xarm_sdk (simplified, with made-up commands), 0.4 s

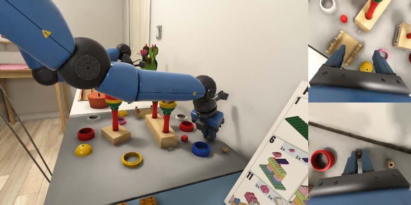R 726 -81 18, 42 21 -88, 45 -89 0, 16. L 515 185 87, 21 -42 -88, -89 -45 0, 75. Base. Camera 347 -536 339, 31 89 -34, 95 -31 4
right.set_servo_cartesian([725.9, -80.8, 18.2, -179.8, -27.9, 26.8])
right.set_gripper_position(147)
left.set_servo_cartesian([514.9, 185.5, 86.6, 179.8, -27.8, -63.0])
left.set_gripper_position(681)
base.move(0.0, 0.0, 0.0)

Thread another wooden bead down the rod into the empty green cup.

right.set_servo_cartesian([722.6, -78.4, 65.5, -179.8, -27.9, 27.6])
right.set_gripper_position(0)
left.set_servo_cartesian([514.7, 185.4, 86.6, 179.8, -27.6, -62.9])
